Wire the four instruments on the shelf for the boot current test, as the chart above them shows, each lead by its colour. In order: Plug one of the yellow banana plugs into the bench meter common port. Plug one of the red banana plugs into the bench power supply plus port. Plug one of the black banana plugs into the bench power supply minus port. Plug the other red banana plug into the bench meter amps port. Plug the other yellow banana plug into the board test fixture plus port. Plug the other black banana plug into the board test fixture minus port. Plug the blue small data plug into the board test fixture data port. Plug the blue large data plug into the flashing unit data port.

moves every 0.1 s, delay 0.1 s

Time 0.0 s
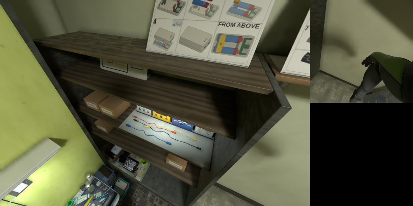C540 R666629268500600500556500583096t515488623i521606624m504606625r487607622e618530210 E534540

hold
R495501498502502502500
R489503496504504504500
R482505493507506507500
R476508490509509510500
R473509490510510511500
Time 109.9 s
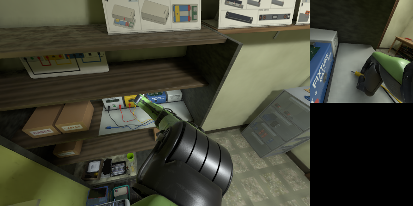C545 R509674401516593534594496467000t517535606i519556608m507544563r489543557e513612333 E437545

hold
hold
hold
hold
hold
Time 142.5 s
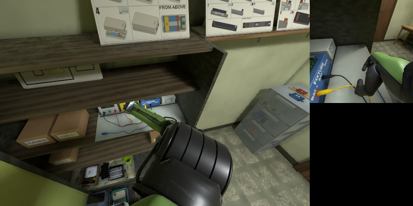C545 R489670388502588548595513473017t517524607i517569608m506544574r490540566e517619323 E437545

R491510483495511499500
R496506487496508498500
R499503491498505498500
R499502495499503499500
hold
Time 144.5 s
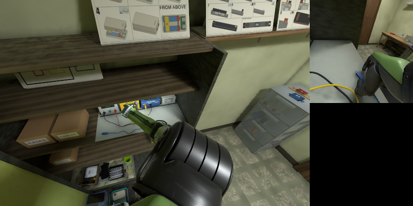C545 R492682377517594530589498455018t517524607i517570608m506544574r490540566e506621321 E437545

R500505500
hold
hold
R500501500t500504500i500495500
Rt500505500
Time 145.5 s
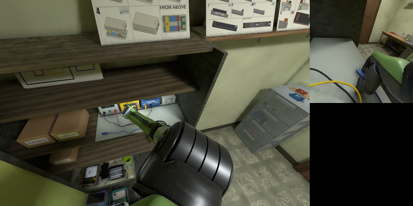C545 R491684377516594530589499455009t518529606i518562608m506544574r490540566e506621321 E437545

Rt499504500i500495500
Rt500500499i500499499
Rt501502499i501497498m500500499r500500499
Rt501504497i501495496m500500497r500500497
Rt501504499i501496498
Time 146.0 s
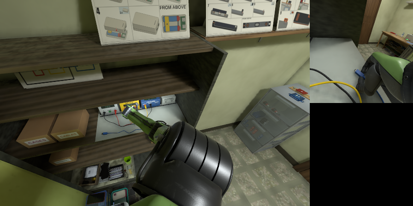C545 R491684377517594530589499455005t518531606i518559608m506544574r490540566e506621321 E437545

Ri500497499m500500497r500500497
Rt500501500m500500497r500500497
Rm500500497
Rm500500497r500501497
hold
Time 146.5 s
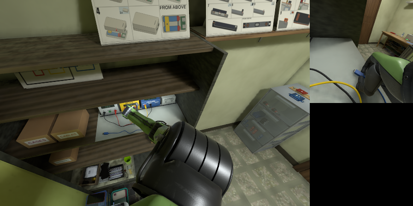C545 R491684377517594530589499455003t518533606i518558608m506544568r490541560e506621321 E437545

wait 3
R499501500
hold
Ri501496498m500500499
Rt500502499m500501498r500501499
Rt500503499i501495498m500500497r500501498
R500500500t500505498i501493497m500501497
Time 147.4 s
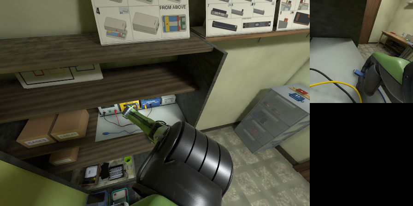C545 R491684377517594530589499454003t518533606i519558608m506544566r490542559e505621321 E437545

R500498499t500506497i501492496
R500495499499500499500t500505497r499501499
R500493500t501502499i501495498m500500499
R500491501501500499500t501501499i501496498
R500490502503499500500m500500501
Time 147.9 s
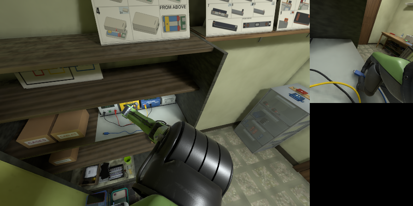C545 R491683377517594529589498455003t518534606i518558608m506545563r489543556e506621321 E437545

R502486511506496502500t500501499r500499500
R505480526508492503500
R508478535508488503500
R510480536507485502500
R511485531505483500500
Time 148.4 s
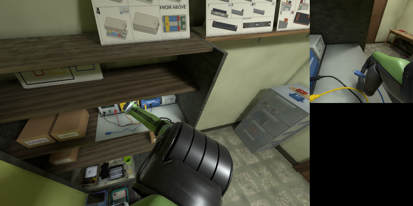C545 R493674387510591541594505465003t518534606i519558608m506545564r489542556e513619324 E437545

R512490526502483498500
R512494521501483497500
R512496518500483496500
R512499516499483495500
R512501514498483495500
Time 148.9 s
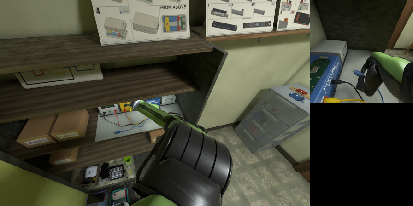C545 R499669401499589545600503497003t518534606i519558608m506545564r489542556e524615328 E437545

R511504512497484494500
R511505510497484494500
R511509507497484494500
R512513505496484494500
R509514507496488496500
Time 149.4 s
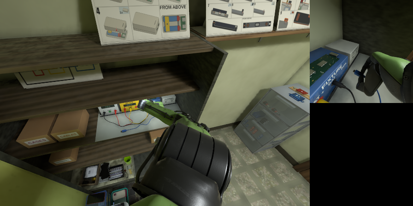C545 R505672407495592539596494528003t518534606i519558608m506545564r489542556e532613328 E437545

R502511513497493499500
R498508515498496501500t500502499r500500501
R497504511
R498501506t500501499
R499499502500500501500
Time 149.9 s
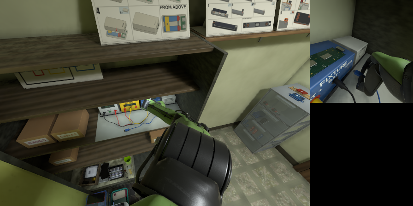C545 R507677413492594533591493541003t518534606i519558608m506545564r489542557e530612329 E437545

R500500500
R500500500t501501499
hold
hold
R500499500
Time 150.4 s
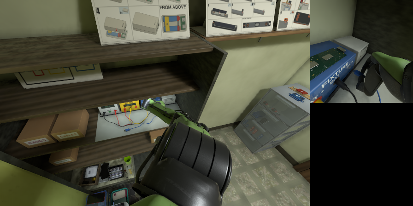C545 R506677413492594533591494541003t518533606i519558608m506545564r489542557e529612330 E437545

hold
hold
R500499500
hold
hold
R500499499
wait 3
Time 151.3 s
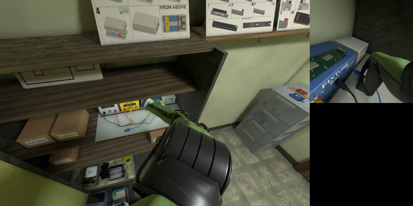C545 R506677413492594533591493541003t518533606i519558608m506545564r489542557e530612330 E437545

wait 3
R500500501499501500500
R500499503499502500500
R499499503499502500500
R499500503
R499500503499501500500
R500499503499502500500
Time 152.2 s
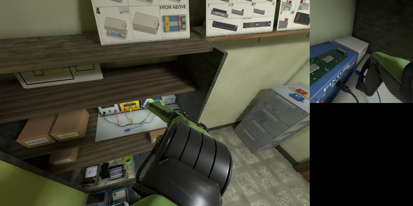C545 R506677415493594532592494539003t518533606i519558608m506545564r489542557e527612331 E437545

R499499503
R499499503
R499500503500500501500
R500500503
R499500503
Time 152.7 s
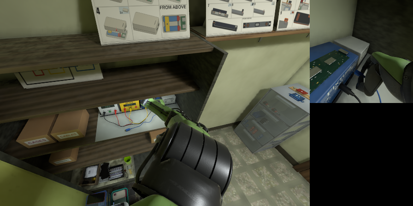C545 R506677417492595531593495537003t518533606i519558608m506545564r489542557e524611332 E437545

R499499503
R499499502
hold
R500500501500500500500t500502499i501495498
Rt500503498i501494497m500500499r500500499
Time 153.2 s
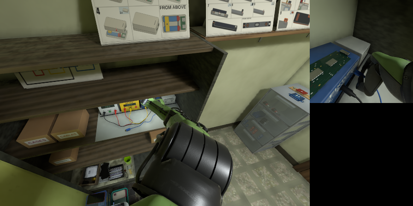C545 R505677418492595531593496537003t518533606i519558608m506545564r489542557e523611333 E437545

Rt500504498
Rt501505497i501493496r500501499
R499500501t501507496i502491495
Rt502512493i503486491
R499500502t502513493
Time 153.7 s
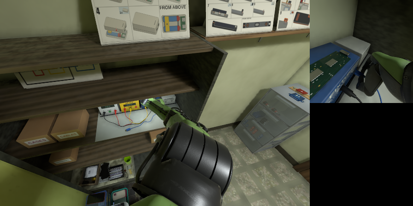C545 R506677418492595531593496537003t518534606i519558608m506545563r489543556e523611333 E437545

R498500502t502514493i503484491
R498500502
R499500503m500500499
R499501503500500501500
R498501504
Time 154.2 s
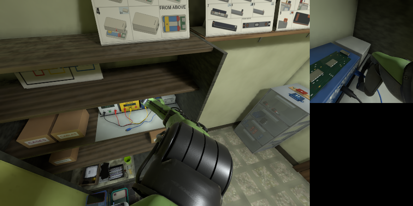C545 R505677419491595531593496537002t517534606i518558608m506545563r489543556e522610333 E437545

R498500504
hold
R497499504
hold
R496500505500499501500
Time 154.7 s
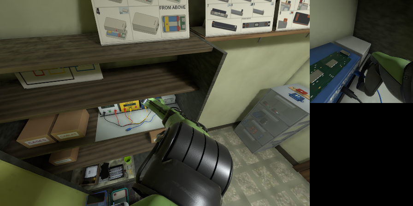C545 R505677419491595531593497537002t517534606i518557609m506545562r489543556e521610334 E437545

hold
R497499505
R497499505
R497499506
R496499506500500501500
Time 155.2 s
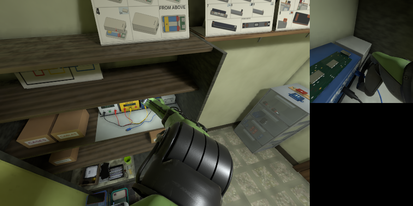C545 R505677420490595531593497537002t517534606i518558609m506545562r489543556e521610334 E437545

hold
hold
hold
R497499503
R497499502
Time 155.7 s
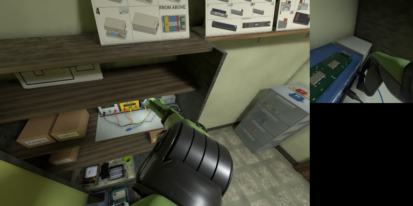C545 R505677420490595531593498537002t517534606i518558609m506545562r489543556e520610334 E437545

R498499500500499499500
R499499499
R499499498
R499499497
R499499498500500500500
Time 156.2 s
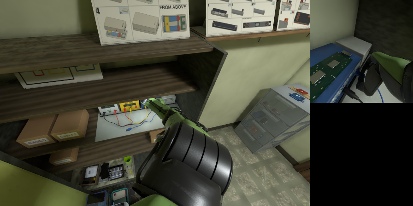C545 R505677419491595531593497537002t519534606i518557609m506545562r489543556e522610333 E437545

R499500498
hold
hold
Rt501508496i502492495
Rt500500499i500499500
Rt500498500i500501500
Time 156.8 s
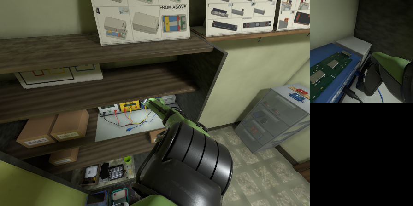C545 R505677419491595531593497537002t519534606i518557609m506545562r489543556e522610333 E437545

Rt500497500i500503500
Rt500496501i500504499
Rt499495500i499506499m500499503r500499502
Rt499499500m500499507r501498506
Rm500499509r501497507
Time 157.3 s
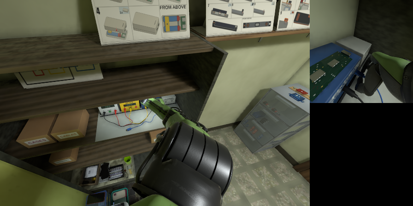C545 R505677419491595531593497537009t519529607i518562608m506545563r489543557e522610333 E437545

Rt499502500i500501500m500499507r500498506
R500500499i500499500m500500505r500499504
R500501499t499505500i501495500m500500503r500500503
hold
Ri501495500
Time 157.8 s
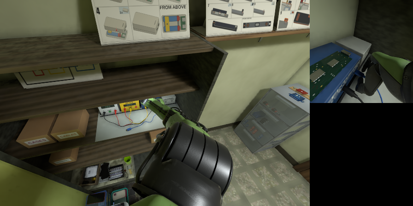C545 R505677419491595531593497537008t518531607i518564608m506543573r490540565e522610333 E437545

Ri500495500
Rt500497500i500499500
Rt501502497i501495497m500500499r500500499
Rt501509494i502490493m500500497r500500497
Rt502514492i503486491
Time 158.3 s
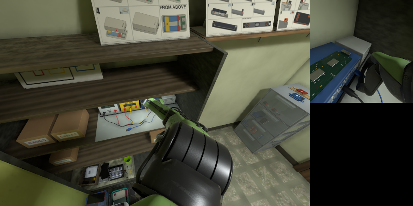C545 R505677419491595531593497537004t517532607i518559608m506543574r490540566e522610333 E437545

Rm500500497r500500497
R499499500t501514493i503486492m500500497r500500497
Rm500500497
R499499501m500500497r500500497
Ri503485492m500500497r500501497
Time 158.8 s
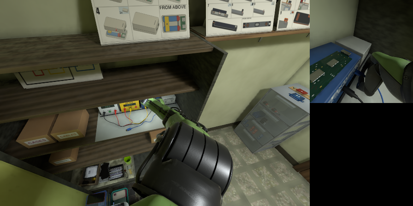C545 R505677419491595531593497537001t518535605i518558607m507543569r490540561e522610333 E437545

R498500502
Rm500500497r500501497
R498499503500500501500
hold
R497499503i503485491m500501498r500501499
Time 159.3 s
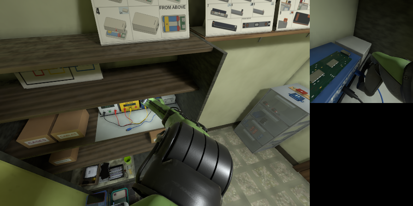C545 R505677419490595531593497537001t517535606i518558608m507543565r490542557e521610334 E437545

R497500504
hold
R497499504
R497499505
hold
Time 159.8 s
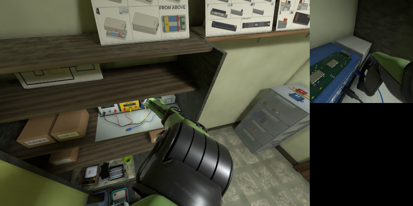C545 R505677420490595530593498537001t516535606i519558608m507544563r490543556e520610334 E437545

R496499505
R496499506
hold
R496499506500499501500
R496499507
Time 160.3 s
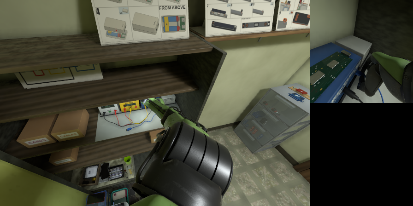C545 R505677420490595530593498537001t516535606i519558608m507544563r490543556e519610335 E437545

Rt505513493m500501500r500501500
hold
R496499506
hold
R496498506
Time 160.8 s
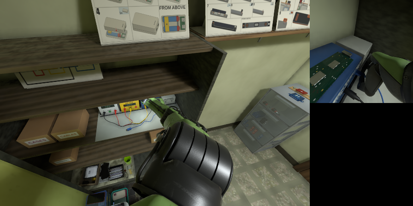C545 R505677421489595530593499537002t516535606i519558608m507545563r490543556e519610335 E437545

R496499507500500501500
hold
hold
R497499503500499500500
R497499500500499499500
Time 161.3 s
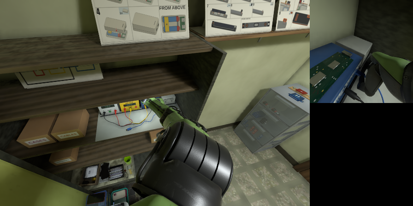C545 R505677421489595530593499537002t516535606i519558608m507545563r490544556e519610335 E437545

R498499498
R498499497500500499500
hold
hold
hold
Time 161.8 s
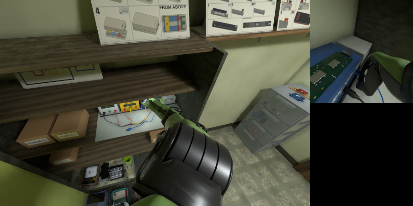C545 R505677419490595530593498537002t518535606i519558608m507545563r490544556e521610333 E437545

Rt501507497i501492495
R499500499t499500500i500499500
Rt500498500i500501500
Rt500497501i500503500
Rt500496501i500504500
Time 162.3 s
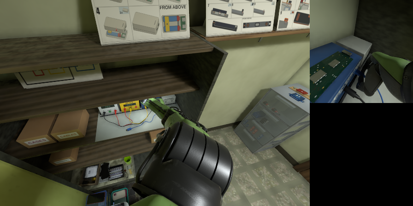C545 R505677419490595530593498537003t518534606i518559609m507545563r490544556e521610333 E437545

Rt499493500i499508499m500499503r500499502
Rt499495499m500499506r500499505
Rt499497499i499504499r500499505
Rt500499500m500500506r500499505
Rm500500505r500499505
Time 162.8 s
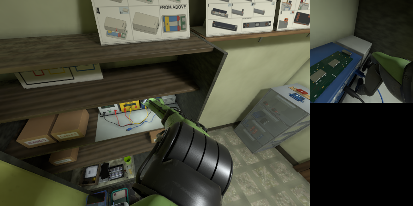C545 R505677419490595530593498537014t517527606i517567608m507544568r490542561e521610333 E437545

R500498499m500499505r500498504
R501496499500500499500t500500501r500499503
R502493497501500498500
R502491495502500498500
R501489493503500498500
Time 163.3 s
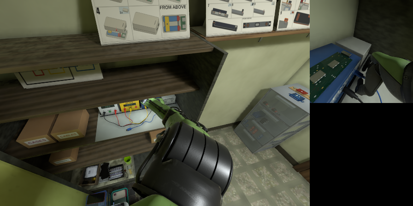C545 R505675418492595531593495537014t517527607i517567607m507543574r490541566e524610333 E437545

R498488491503498498500
R490491489503493499500
R479496488501487500500
R472500487499483500500
R469501485498482501500
